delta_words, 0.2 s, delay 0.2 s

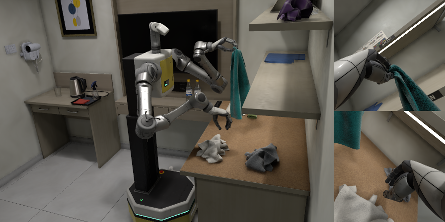R 281 734 1571, 17 99 0, 98 -17 -4, 22, tips 15 32 134, 25 70 135, 7 70 136, -11 70 131. L 406 346 1877, 80 50 -33, -46 86 19, 1, tips 19 -50 133, 25 -71 135, 6 -64 137, -11 -60 132. Base. Camera 887, -2 36 93, 100 7 0

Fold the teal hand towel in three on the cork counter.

R right 0 tipaway 0 close 1t500501500i500501500m500501500 L right 0 tipaway 0 close 1t503472486i498517494m500513494 B500500500
